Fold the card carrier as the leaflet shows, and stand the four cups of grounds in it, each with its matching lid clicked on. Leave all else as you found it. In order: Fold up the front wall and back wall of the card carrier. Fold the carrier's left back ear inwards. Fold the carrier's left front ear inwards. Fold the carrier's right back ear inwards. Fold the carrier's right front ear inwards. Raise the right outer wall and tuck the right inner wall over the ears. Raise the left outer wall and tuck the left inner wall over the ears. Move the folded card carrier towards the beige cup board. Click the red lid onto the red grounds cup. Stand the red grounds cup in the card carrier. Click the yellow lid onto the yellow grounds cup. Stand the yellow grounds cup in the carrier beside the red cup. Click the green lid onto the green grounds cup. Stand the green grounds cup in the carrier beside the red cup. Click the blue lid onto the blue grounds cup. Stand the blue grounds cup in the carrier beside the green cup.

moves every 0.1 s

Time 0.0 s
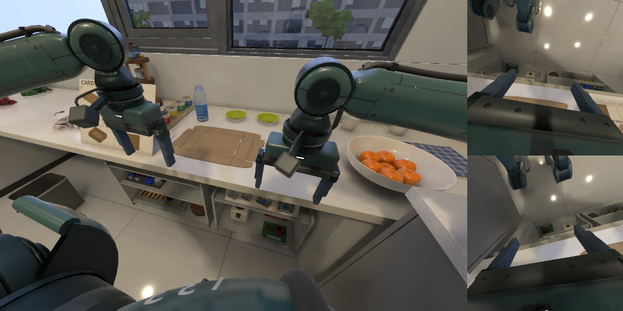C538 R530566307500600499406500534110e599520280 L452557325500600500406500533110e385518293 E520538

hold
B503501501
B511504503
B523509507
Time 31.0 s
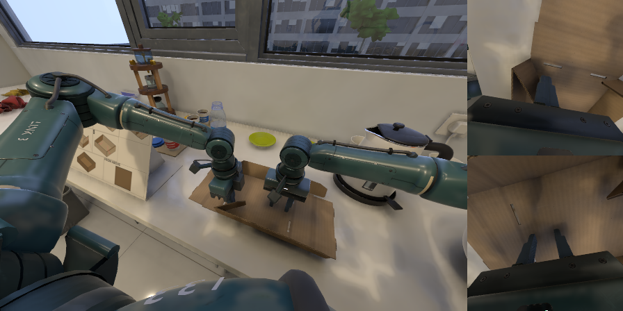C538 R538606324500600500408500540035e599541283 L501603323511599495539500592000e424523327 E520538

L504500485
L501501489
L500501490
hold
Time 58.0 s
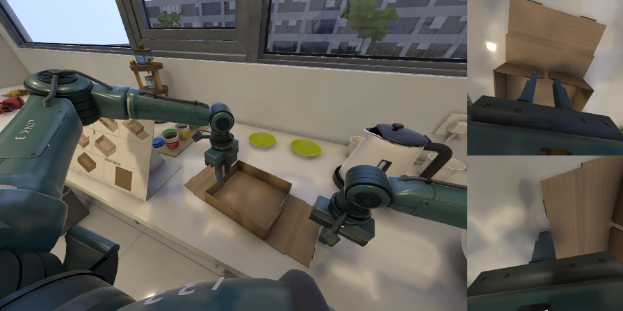C538 R561607300500600500418500557000e623540259 L493597348500600500557500582032e423522327 E520538

R495501505
R496501504
hold
hold
R498497503
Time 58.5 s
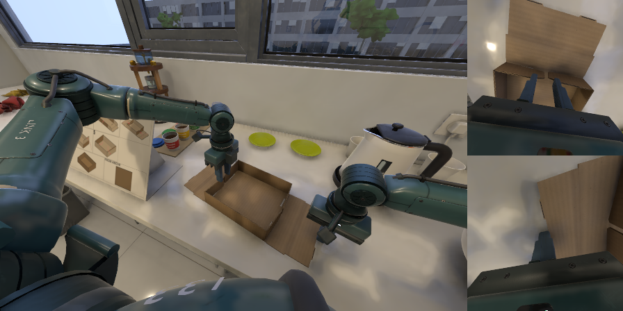C538 R560607301500600500418501557000e622540261 L493597348500600500557500582032e423522327 E520538

R498493503
R497489504
R496486504
R494483505
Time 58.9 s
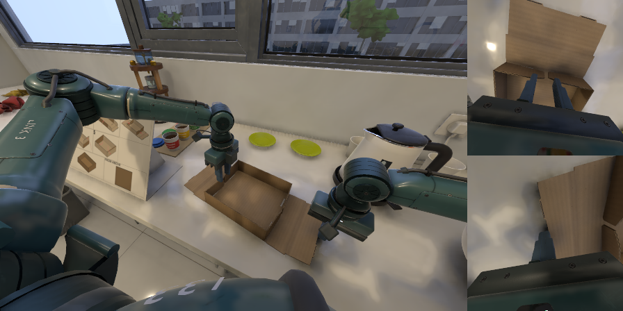C538 R560603301500600500418501557000e622539261 L493597348500600500557500582032e423522327 E520538

R493481506
R491480507
R489479508
R487480509
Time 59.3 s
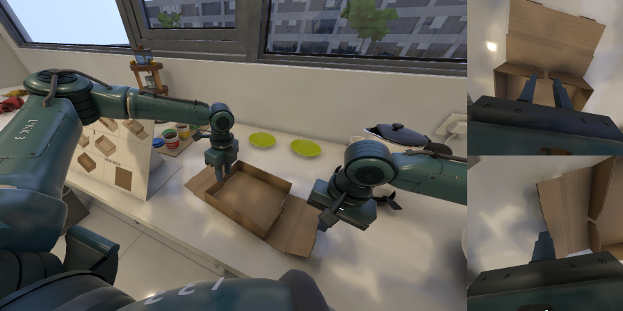C538 R557594303500600500418500557000e620535264 L493597348500600500557501582032e423522327 E520538

R487481510e489486512
R488483511
R486484512
R484487513
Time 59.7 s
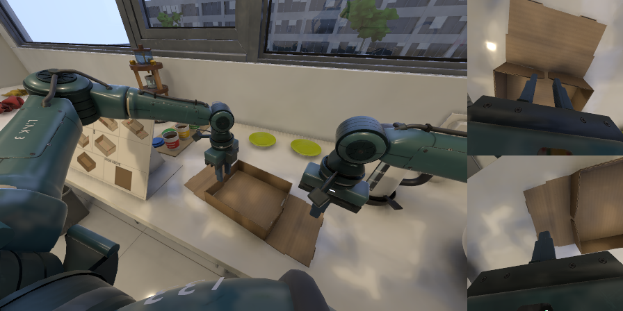C538 R551585307500600500418500557000e615529269 L493597348500600500557500582032e423522327 E520538

R483490513
R483493513
R485495512
R491498508
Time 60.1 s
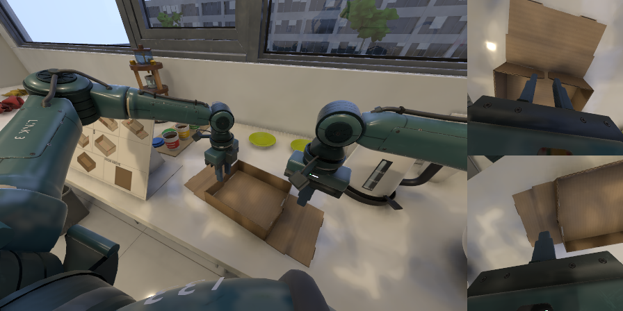C538 R544581312500600500418500557000e609527275 L493597348500600500557500582032e423522327 E520538

hold
hold
hold
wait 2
R500502502
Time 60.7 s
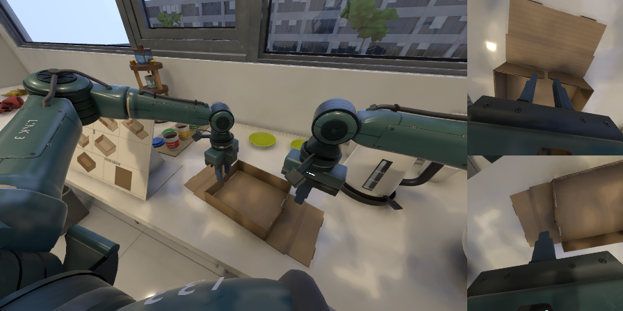C538 R543581313500600500418500557000e608527276 L493597348500600500557500582032e423522327 E520538

R500502503
hold
hold
hold
R507505496500501500500
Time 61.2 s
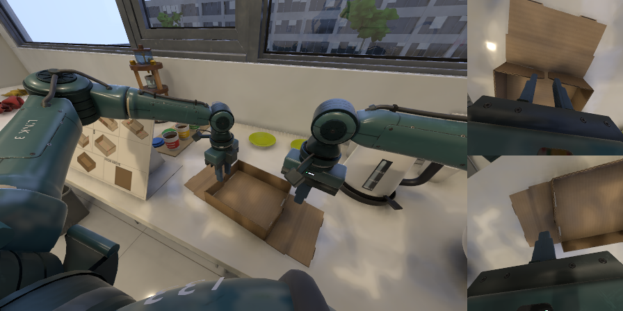C538 R543581313500600500418500557000e608527276 L493597348500600500557500582032e423522327 E520538

R515510490500503500500
R523515484499504500500
R527518480499505500500
R528521480500506500500
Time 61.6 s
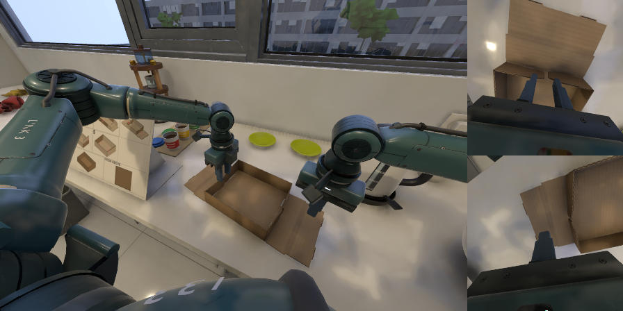C538 R552587306500600500421500561000e617531268 L493597348500600500557500582032e423522327 E520538

R526523482500505499500e521509474
R518526487501504498500e514509482
R511529492502504498500e508511489
R506528497e504512495
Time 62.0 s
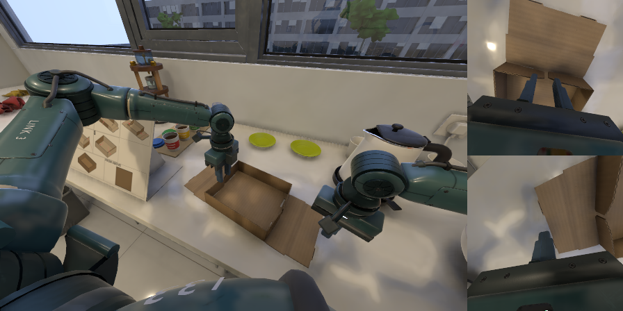C538 R561599299502600503426500567000e623536259 L493597348500600500557500582032e423522327 E520538

R503524500e500510500
R501519501e500508500
R499513502
R497506503
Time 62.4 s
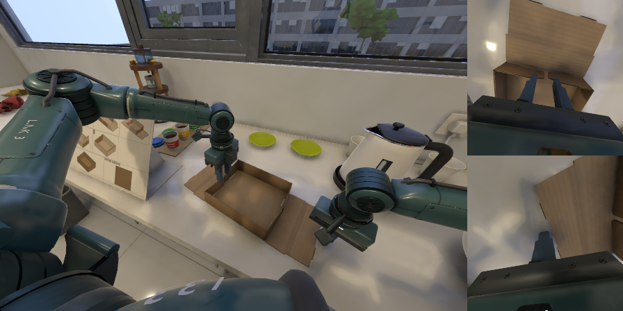C538 R561606299502600503426500567000e623539259 L493597348500600500557500582032e423522327 E520538

R496502505
R496502505
R497501504
R498501503499501502500
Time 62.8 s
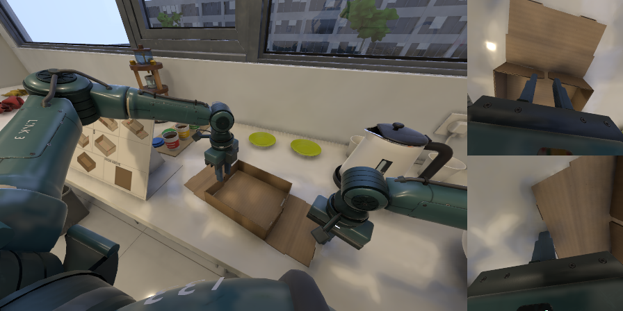C538 R560606299503600502426500567000e622539261 L493597348500600500557500582032e423522327 E520538

R498500503497501503500
R499499502493500507500
R499498502490500511500
R498497503488500512500
